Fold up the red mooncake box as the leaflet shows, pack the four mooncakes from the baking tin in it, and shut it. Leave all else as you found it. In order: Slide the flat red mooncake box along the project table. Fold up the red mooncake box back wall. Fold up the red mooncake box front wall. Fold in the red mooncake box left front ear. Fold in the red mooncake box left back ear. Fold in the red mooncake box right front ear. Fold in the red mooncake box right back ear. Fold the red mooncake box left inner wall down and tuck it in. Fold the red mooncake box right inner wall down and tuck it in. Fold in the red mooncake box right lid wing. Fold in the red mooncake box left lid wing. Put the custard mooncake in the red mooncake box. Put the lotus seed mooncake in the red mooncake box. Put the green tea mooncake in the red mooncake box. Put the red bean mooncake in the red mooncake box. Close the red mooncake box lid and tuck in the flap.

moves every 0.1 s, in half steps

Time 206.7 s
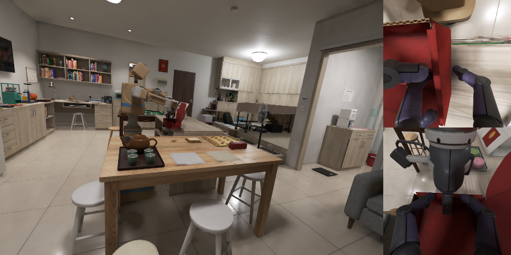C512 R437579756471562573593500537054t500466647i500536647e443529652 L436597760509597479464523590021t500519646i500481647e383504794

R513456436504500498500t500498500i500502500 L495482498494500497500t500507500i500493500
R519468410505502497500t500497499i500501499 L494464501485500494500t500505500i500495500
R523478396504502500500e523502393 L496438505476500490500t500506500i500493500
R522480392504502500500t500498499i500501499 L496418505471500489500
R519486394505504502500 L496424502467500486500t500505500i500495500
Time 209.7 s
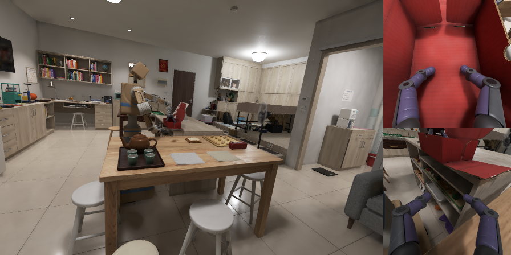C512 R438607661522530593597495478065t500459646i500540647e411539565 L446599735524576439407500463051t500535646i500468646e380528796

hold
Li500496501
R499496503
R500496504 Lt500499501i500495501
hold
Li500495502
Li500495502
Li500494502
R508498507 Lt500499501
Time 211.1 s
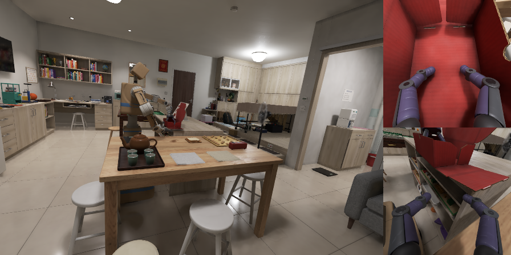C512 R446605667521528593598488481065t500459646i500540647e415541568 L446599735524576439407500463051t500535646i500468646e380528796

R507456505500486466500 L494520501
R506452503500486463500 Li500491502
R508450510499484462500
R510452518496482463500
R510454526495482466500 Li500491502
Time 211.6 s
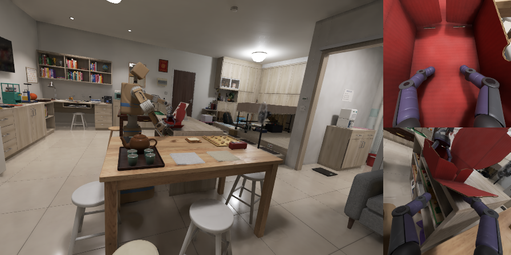C512 R449593669516524596590458495065t500459646i500540647e417536566 L446599735524576439407500463051t500534646i500467647e379528796

R511454528494482464500 Li500490501
R509456534492482465500
R510458538492480468500i500501500
R508462544490478469500
R508464548489476467500 Li500490502
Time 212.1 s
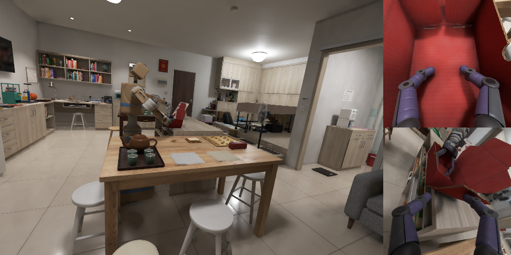C512 R451583678507527596573433513065t500459646i500540646e422533569 L446599735524576439407500463051t500534646i500467646e379528796

R505470547488476470500i500502500 Lt500501501
R506474545486476474500 Li500489502
R505480543484476475500
R505484543481476474500
R505486543481476474500i500502501 Lt500501500
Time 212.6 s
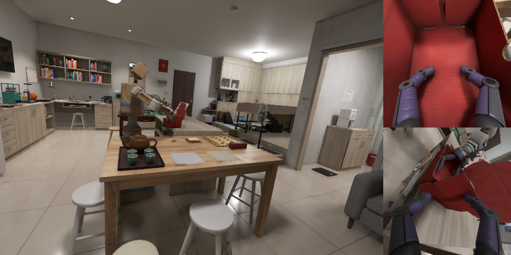C512 R453578689495539592549421537065t500459646i500541646e431532577 L446599735524576439407500463051t500534646i500467646e379528796

R504488541481476474500
R505492538482474476500e543480554 Li500488501
R506496536484472475500i500501500e544476558 Li500488502
R508498535486472474500 Lt500501501
R505500534486472475500 Li500487502
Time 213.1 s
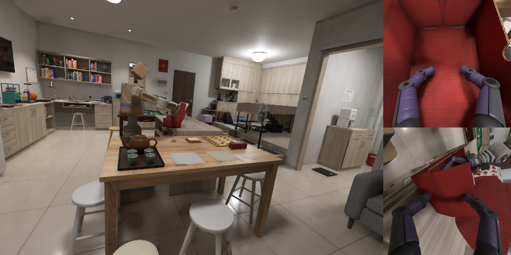C512 R455577699484554582518419556066t500459646i500541647e442527591 L446599735524576439407500463051t500534646i500467646e379528796

R506500531485472476500i500501500
R507502526485472476500
R507504521487472477500 Lt500502501
R506508519487470477500
R503508519481474478500
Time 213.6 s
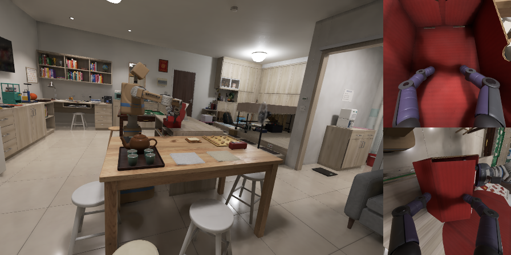C512 R457578704478566572489425565066t500459646i500541647e448521606 L446599735524576439407500463051t500534646i500467646e379528796

R501510518472482479500 Li500486502
R498512517466488480500
R496512514464492484500
R495512512462496485500
R495514507462500485500 Lt500503501
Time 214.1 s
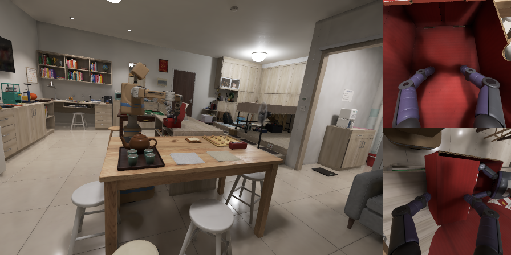C512 R457582707482587546467451580067t500459646i500542647e451511625 L446599735524576439407500463051t500534646i500467646e379528796

R494514506464500484500t500502500i500497500 Li500486502
R496514505467500486500t500507499i500489499
R496514505475500491500t500514498i500479497 Li500485502
R497516504480500493500t500522495i500467492
R496516502483500494500t500517496i500474494
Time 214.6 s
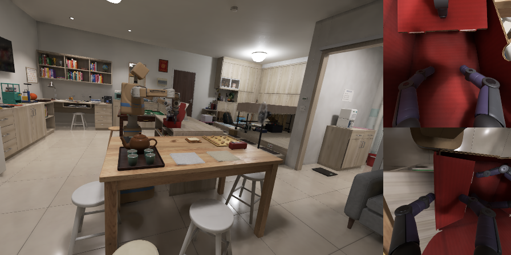C512 R457586708491597522463476590040t500471644i500527644e448506643 L446599735524576439407500463052t500534646i500466647e379528796

R496514502484500493500t500494502i500508502
R496516502487500493500t500493503i500514505e486494537 Lt500503502
R498518501491500496500t500493503i500517505e487496530 Le503502494
R500518496491500496500t500501501i500507503e490500524
R499518494491500496500t500504500i500501502e490504524 Lt500504501
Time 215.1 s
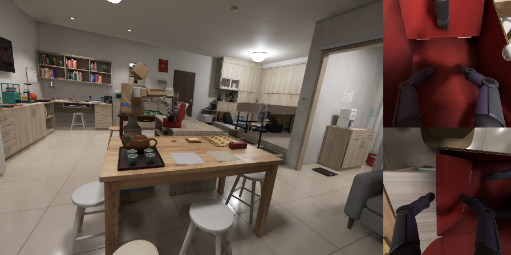C512 R457589708496599512462487592052t500466647i500535647e445505651 L446599735524576439407500463054t500534647i500464647e379528796

R499518494490500494500t500506499i500500499e489502526
R500516496485500494500t500503499i500494498e479496541 Li500488501
R500518496480502493500t500505498i500489497e470498558
R500518496476500490500 Li500489500
R502514495482500492500t500505499i500491499 Lt500503500
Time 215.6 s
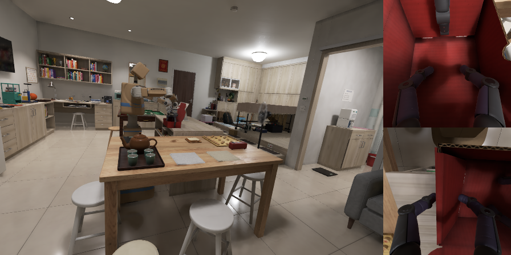C512 R457594707501600499463501593041t500473645i500530646e440505662 L446599735524576439407500463054t500535647i500464647e379528796

R502508495495500496500t500504500i500494500
R502502492505500502500t500504500i500495500 Li500491501
R501500490512500505500t500503500i500494500 Lt500498500i500501500
R501498493512500505500t500503500 Lt500493499i500510499
R501496493515500506500t500503500i500493499 Lt500488498i500517497
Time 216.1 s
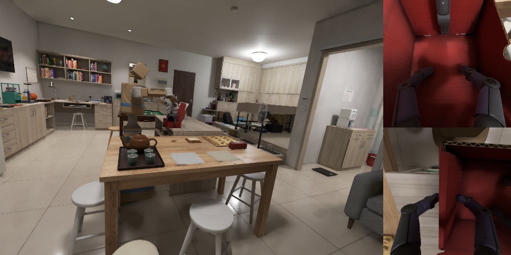C512 R458596706501600499462502593030t500479645i500525646e442505659 L446599735524576439407500463056t500535646i500463646e379528796

R501496493517500506500t500503500i500492498 Lt500487498i500519497
R502496492520500507500t500504499i500490497 Li500516497
R502496492521500509500t500505499i500489497 Lt500493499i500505499
R502496492524500510500t500505499i500488497 Lt500503501i500487503
R502496492527500512500t500505499i500487497 Lt500504501
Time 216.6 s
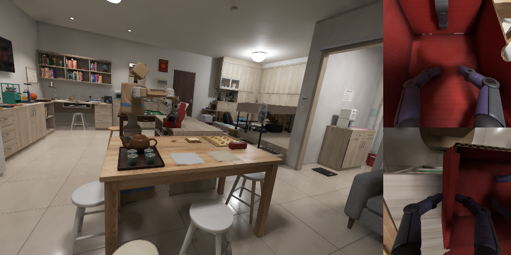C512 R458595705494598517463482591022t500484644i500522646e448507645 L445599734523576439407498463037t500532645i500479644e380528796

R501494490533500514500t500506498i500485495 Lt500504502i500486503
R501494490536500515500t500507498i500483495 Li500486503
R501494490537500514500t500508497i500482494 Li500485503
R502494492524500510500t500509497i500480493 Li500485503
R502498495503500501500t500510497i500478492 Li500485502
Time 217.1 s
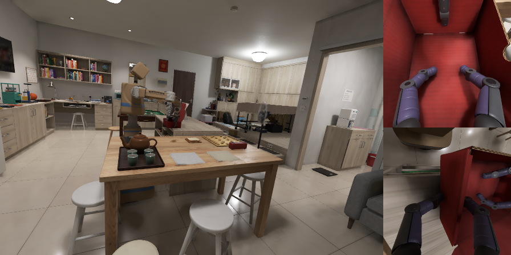C512 R458595704484590541466456583020t500486644i500522647e451514626 L446599735524576439407499463046t500534646i500472645e380528796

R500502500484500493500i500476490 Li500484502
R498504501476500490500t500510496i500475489 Lt500503501i500484502
R500506500480500493500i500473489 Li500485502
Rt500512495i500473489 Lt500503502i500486502
hold
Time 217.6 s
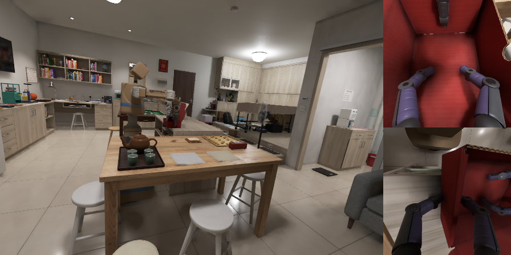C512 R458595705489595530464468588018t500486644i500521646e450511635 L446599735524576439407500463051t500534646i500466646e380528796

Rt500514494i500472488 Lt500504502
Rt500514493i500471487 Lt500504501
R499506498494502497500 L496522502
R497504504483502494500t500516493i500469486 L499526503i500490501
R495502507476500490500t500508497i500484495 L497528504
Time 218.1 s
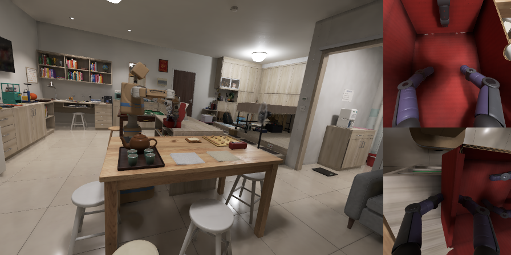C512 R458595705491596525464473589018t500486644i500520645e450510638 L446599735524575439407500463055t500535646i500464647e380528796

R493500513474500489500t500501500i500501501
R493502513473500488500t500499499i500504501 Li500490502
R493504513470500487500t500498499i500507501
R493504513467500486500t500501499i500503501 Lt500501500
R494504510465500487500t500500499i500502500 L494528501
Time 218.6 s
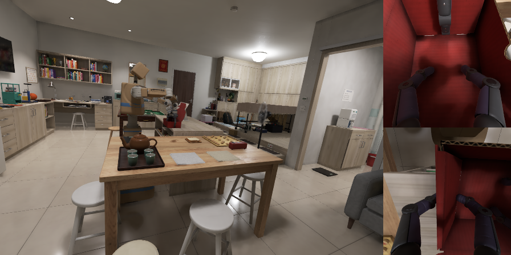C512 R458596707502600497463504593030t500480645i500526646e441507660 L446599735524575439407500463055t500537646i500466646e380528796

R493502508474500489500t500495500i500503500
R494500506487500493500t500494500i500503500 L494528501t500499501
Rt500495501i500503501
Rt500499500i500500501
Rt500505499i500491498 Lt500498501
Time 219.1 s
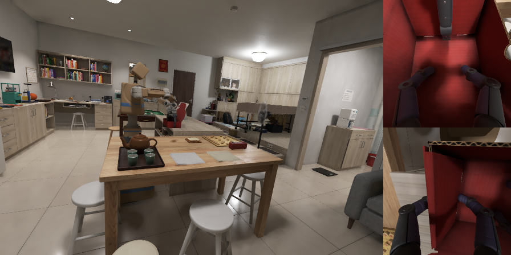C512 R457596707505599488463513592040t500473646i500530647e434508670 L446599735525575439407500463055t500537646i500466646e380528796

R501500497t500506499 Li500490502
hold
Rt500506499i500493499 Lt500498500
Rt500507499i500493499 Lt500497500
R501498497t500508498i500491498
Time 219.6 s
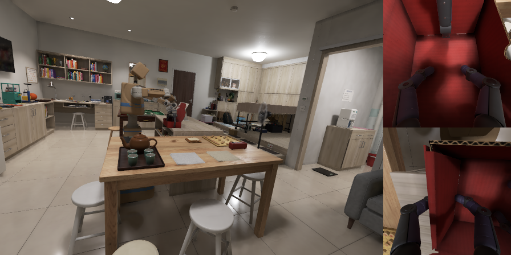C512 R457596707506599488463513592028t500477645i500522645e434508670 L446599735525575439407500463055t500536646i500465647e380528796

Rt500510498i500490498
R501500497t500511497i500489497 Lt500496500
R500500496504498503500t500512496i500490497
R500498496512498505500t500513496i500488497
R501498493520500507500i500487496e541488438 Lt500496500i500491502
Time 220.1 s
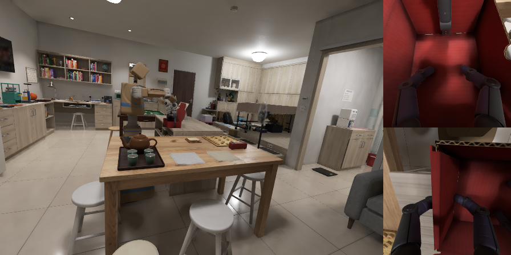C512 R458596706504600491462510592023t500480645i500520645e437507667 L446599735525575439407500463055t500536646i500465647e380528796

R502496492524500510500t500513496i500484495 Lt500495500
R502496492526500511500t500514495i500482493
R503496489530500513500t500514495i500480492
R503494489534500516500t500514495i500478492
R503492489536500516500t500514495i500476491 Lt500494500
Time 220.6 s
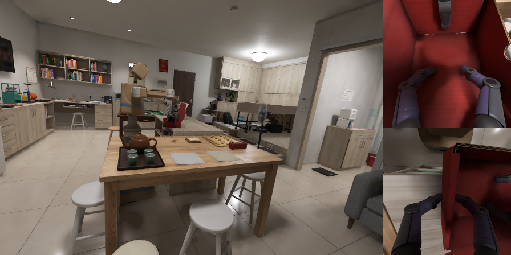C512 R458596705493598519463480591019t500484645i500520646e448508646 L446599735525575439407500463055t500536646i500465646e380528796

R503492489536500515500t500514494i500474489 Li500492502
R503492489536500515500t500516494i500473488
R502492492526500511500t500517493i500471486
Ri500470485 Lt500493500
Rt500517492i500468484
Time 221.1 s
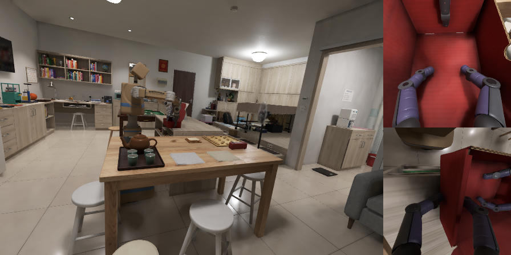C512 R458595704485591539466458584018t500486645i500520647e451513628 L446599735525575439407500463055t500536646i500465647e379528796

R501492497t500518491i500467483
Lt500492500
Rt500520490i500467482
Li500493502
Rt500521489i500467481
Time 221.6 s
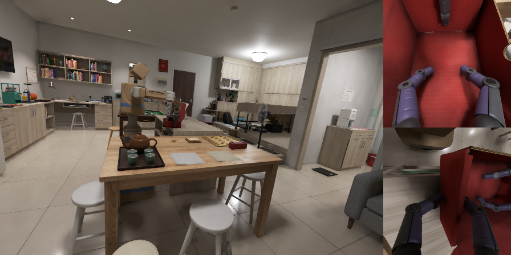C512 R458595704485591539466458584014t500486645i500517646e451513628 L446599735524575439407500463054t500536646i500465647e380528796

hold
hold
Ri500469483 Lt500492499i500494502
hold
Lt500491499
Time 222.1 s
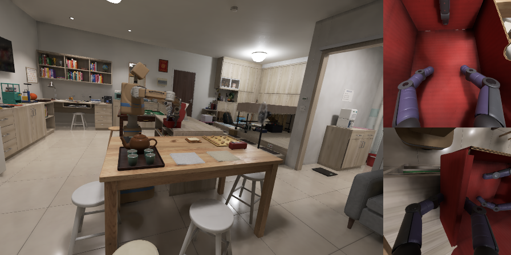C512 R458595704485591539466458584011t500486644i500514646e451513628 L446599735524575439407500463054t500536646i500465647e380528796

hold
hold
Li500495502
hold
hold
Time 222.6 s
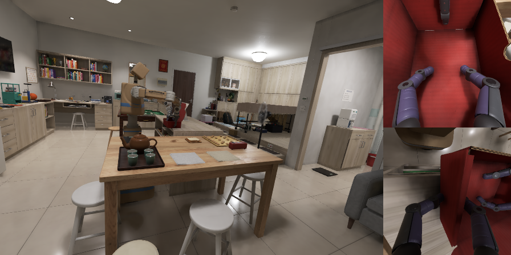C512 R458595704485591539466458584011t500487644i500514646e451513628 L446599735525575439407500463054t500536646i500465647e380528796

Lt500490499
Li500496502
hold
hold
hold
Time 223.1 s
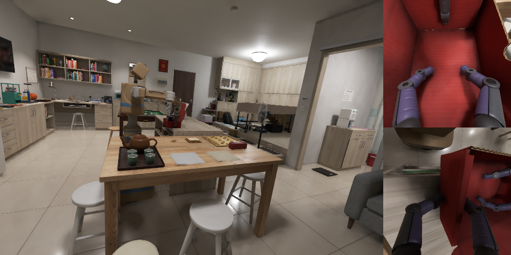C512 R458595704485591539466458584010t500487644i500513645e451513628 L446599735525575439407500463054t500535646i500465647e380528796

hold
Li500497502
Lt500489499
Ri500473484
hold
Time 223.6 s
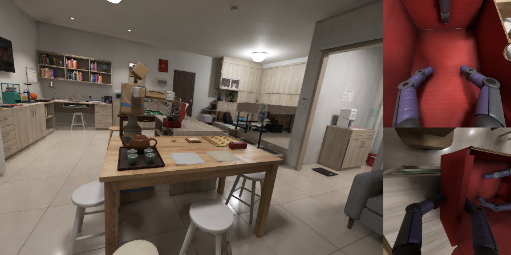C512 R458595704485591539466458584009t500487644i500513645e451513628 L446599735525575439407500463054t500535646i500465647e380528796

Li500498502
Rt500522489i500471483
hold
hold
Rt500521489i500474485 Lt500488499
R500492500500500500500t500517492i500479489 L496524502i500499502
